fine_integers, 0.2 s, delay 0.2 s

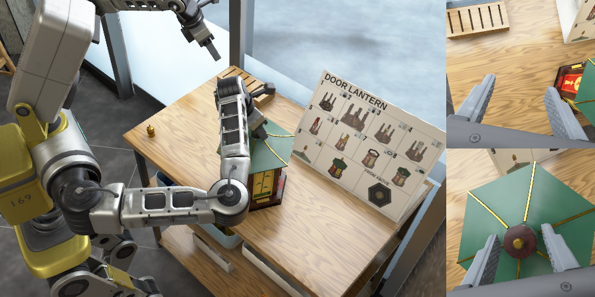R 549 -115 249, 42 4 -91, 9 -100 0, 51. L 557 150 353, 42 -6 -91, -14 -99 0, 61. Base. Camera 40 -832 1133, 33 59 -74, 87 -50 -1
54886,-11548,24947,-30426,-1341,-6784,5086,55742,15003,35263,30304,-2203,6728,6058,0,0,0

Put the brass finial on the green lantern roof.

54873,-12055,28960,-30415,-1336,-6784,5086,52515,16781,31833,30078,-3487,6557,6058,1,-4,0
